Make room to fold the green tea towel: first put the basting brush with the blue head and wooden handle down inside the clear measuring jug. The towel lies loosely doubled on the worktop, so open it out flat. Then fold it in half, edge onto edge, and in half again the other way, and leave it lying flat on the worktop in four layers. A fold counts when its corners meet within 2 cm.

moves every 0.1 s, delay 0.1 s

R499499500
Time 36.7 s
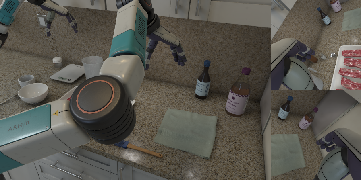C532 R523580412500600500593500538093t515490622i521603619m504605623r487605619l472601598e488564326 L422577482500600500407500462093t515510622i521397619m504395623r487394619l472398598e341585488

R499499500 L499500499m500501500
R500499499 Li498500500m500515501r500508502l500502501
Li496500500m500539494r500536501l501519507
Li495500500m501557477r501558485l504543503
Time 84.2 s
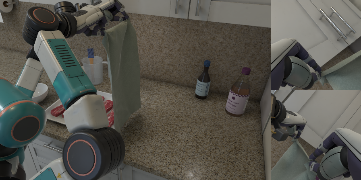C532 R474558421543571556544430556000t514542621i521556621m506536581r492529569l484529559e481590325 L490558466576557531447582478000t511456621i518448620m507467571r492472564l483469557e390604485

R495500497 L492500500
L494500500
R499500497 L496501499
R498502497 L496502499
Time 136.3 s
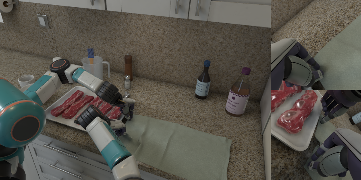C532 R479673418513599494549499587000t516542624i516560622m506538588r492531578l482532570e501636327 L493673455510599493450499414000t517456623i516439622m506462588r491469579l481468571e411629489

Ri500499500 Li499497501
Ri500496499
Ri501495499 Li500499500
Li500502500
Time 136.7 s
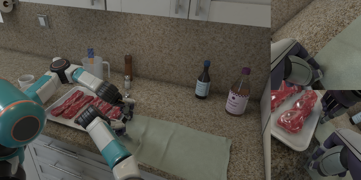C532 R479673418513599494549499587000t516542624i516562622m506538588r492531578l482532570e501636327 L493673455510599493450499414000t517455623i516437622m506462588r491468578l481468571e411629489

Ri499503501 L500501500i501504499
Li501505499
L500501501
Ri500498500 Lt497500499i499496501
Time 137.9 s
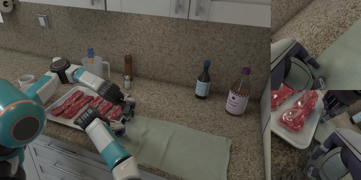C532 R478674416513599494549499587005t515530620i516564622m506536587r492531578l482532570e501637326 L495674458510599493450499414010t514474621i516434623m506464587r491468578l481468571e411630489

R497500497t500494502i499509500 L506499509t500514499i500491500
R498500497 L506500508t501505501i500502500
R498499497i500503500 L505499508t502492502i502516498m500501498r500501498l501500499
R498495497t500499501 L504495506t502477499i503529494m500502496r500501496l501501496e499495500
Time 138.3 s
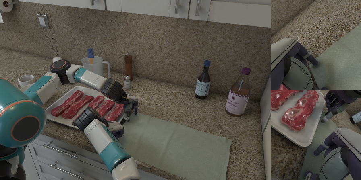C532 R477674415513599494549499587021t515520621i515575623m506536587r492531578l482532570e501637325 L497674461510599493450499414032t514492620i515426623m506464587r491468578l481468571e410630489

R498492498 L502492504t503466493i506535487m500502496l502501496
R498490498 L501489503t502476494i504522491m500502496r500501496l502501496
R499490498 L501489503t499510503i496470506m500498503r500499502l500499502
R499490498 L500489503i496468508r500499503l500500504
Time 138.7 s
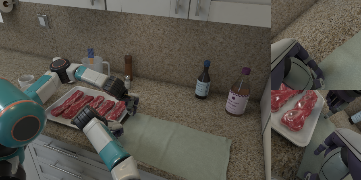C532 R476671414513599494549499587022t515519622i515576623m506536587r492531578l482532570e501635325 L499671464510599493450499414000t516467618i519458616m506466583r491470575l483469566e410629489

R499491498 L501491503i497472505
R500495499 L502495502l500499502
Ll500499501
L500500499l500499501
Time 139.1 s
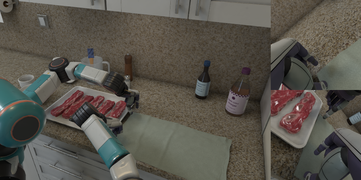C532 R476667414513599494549499587022t515519622i515576623m506536587r492531578l482532570e501633325 L499667465510599493450499414021t515480622i515425623m506464587r491468578l482468570e410627489

hold
hold
hold
hold
hold
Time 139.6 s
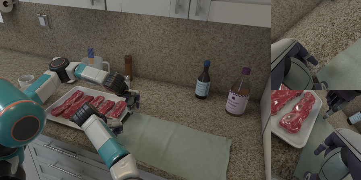C532 R476667414513599494549499587022t515519622i515576623m506536587r492531578l482532570e501633325 L499667465510599493450499414022t515481622i515425623m506463587r491468578l482468570e410627489

R499499500
hold
hold
hold
hold
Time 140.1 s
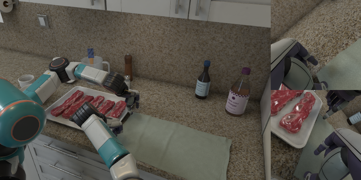C532 R476667414513599494549499587022t515519622i515576623m506536587r492531578l482532570e501633325 L499668465510599493450499414022t515481622i515425623m506463587r491468578l482468570e410628489

hold
hold
R500500500
hold
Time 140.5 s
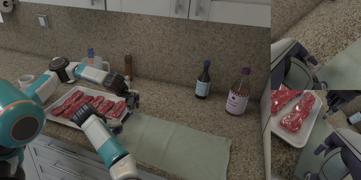C532 R476667413513599494549499587022t515519622i515576623m506536587r492531578l482532570e501633324 L499667465510599493449499414022t515481622i515425623m506463587r491468578l482468570e410628489

hold
hold
hold
hold
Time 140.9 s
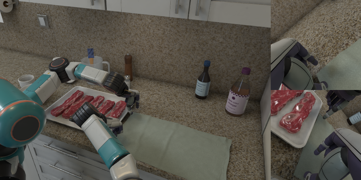C532 R476667414513599494549499587022t515519622i515576623m506536587r492531578l482532570e501633324 L499668465510599493450499414022t515481622i515425623m506463587r491468578l482468570e410628489

L500499499
hold
R500499500
hold
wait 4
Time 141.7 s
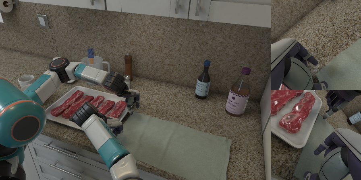C532 R476667414513599494549499587022t515519622i515576623m506536587r492531578l482532570e501633324 L499667465510599493450499414022t515481622i515425623m506463587r491468578l482468570e410628489

hold
hold
hold
L500500500
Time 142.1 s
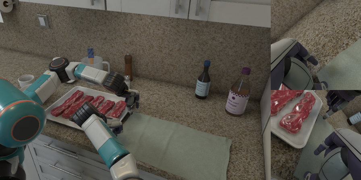C532 R476667414513599494549499587022t515519622i515576623m506536587r492531578l482532570e501633325 L499667465510599493450499414022t515481622i515425623m506463587r491468578l482468570e410628489

L501500499
hold
hold
hold
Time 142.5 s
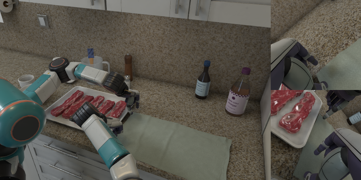C532 R476667414513599494549499587022t515519622i515576623m506536587r492531578l482532570e501633324 L499667465510599493450499414022t515481622i515425623m506463587r491468578l482468570e410628489

R499500500
hold
hold
hold
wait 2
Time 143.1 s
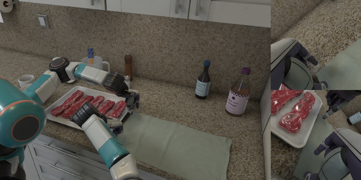C532 R476667414513599494549499587022t515519622i515576623m506536587r492531578l482532570e501633324 L499667465510599493450499414022t515481622i515425623m506463587r491468578l482468570e410628489

hold
hold
hold
L499499500
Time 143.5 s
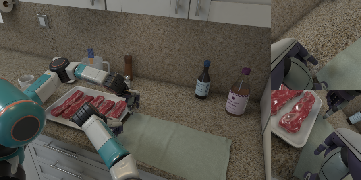C532 R476667413513599494549499587022t515519622i515576623m506536587r492531578l482532570e501633324 L499667465510599493449499414022t515481622i515425623m506463587r491468578l482468570e410628489

hold
hold
hold
hold
